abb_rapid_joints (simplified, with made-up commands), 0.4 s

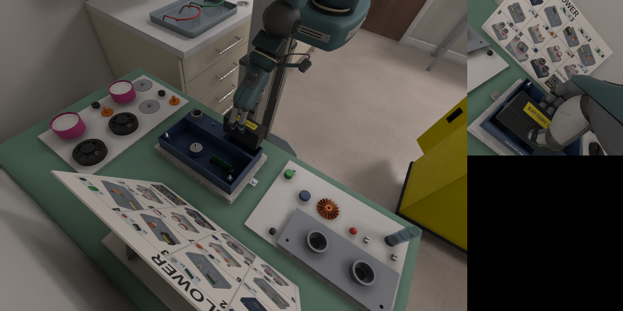R joints 93 27 137 -21 -3, 57 -431 144, -3 1 -100, -1 -100 -1, 32, tips 15 22 124, 23 69 125, 6 69 125. Torso joints 738. Base. Camera 243 -793 563, -29 50 -81, 82 57 6
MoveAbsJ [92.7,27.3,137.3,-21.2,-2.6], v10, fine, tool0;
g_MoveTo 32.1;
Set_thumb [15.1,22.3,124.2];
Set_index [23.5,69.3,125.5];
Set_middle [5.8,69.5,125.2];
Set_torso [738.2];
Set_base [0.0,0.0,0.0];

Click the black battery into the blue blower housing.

MoveAbsJ [92.9,27.1,137.3,-21.0,-2.7], v20, fine, tool0;
g_MoveTo 17.2;
Set_thumb [17.2,48.1,116.3];
Set_index [21.9,54.9,121.7];
Set_middle [5.4,56.2,120.4];
Set_base [-1.2,0.0,-0.1];
